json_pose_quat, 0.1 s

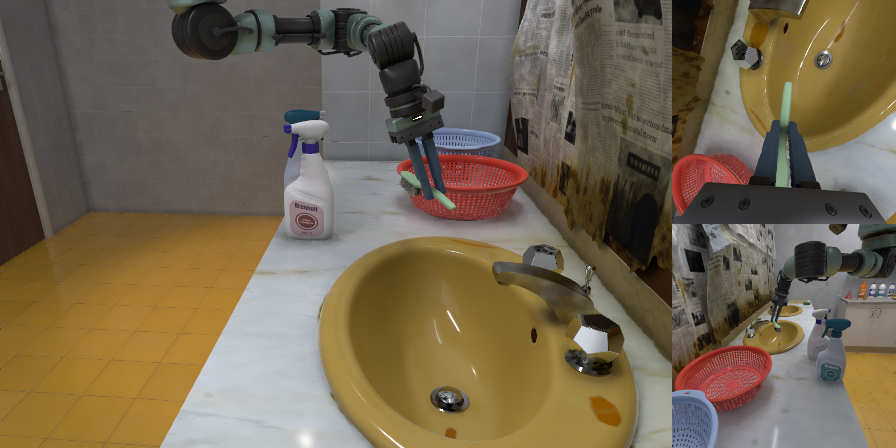R 438 209 971, 25 22 -94, -37 -88 -30, 12. Camera 940 -419 1224, -72 59 -37, 64 77 -1
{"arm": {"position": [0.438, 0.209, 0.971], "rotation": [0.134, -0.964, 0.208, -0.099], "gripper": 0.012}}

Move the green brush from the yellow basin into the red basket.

{"arm": {"position": [0.415, 0.258, 0.971], "rotation": [0.141, -0.975, 0.145, -0.089], "gripper": 0.000}}
